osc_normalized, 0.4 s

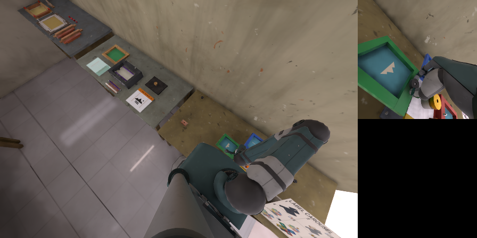R 365 -66 942, -1 -14 -99, 100 -5 0, 14, tips 10 25 124, 16 64 125, 7 45 62. Base. Camera -18 211 1912, 27 24 -93, 66 -75 0

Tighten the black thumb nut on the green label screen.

[0.000, 0.000, 0.000, 0.000, 0.000, 0.000, 0.50, 0.026, -0.027, 0.001, -0.003, 0.054, 0.001, 0.000, -0.011, 0.050, 0.000, 0.000, 0.000]
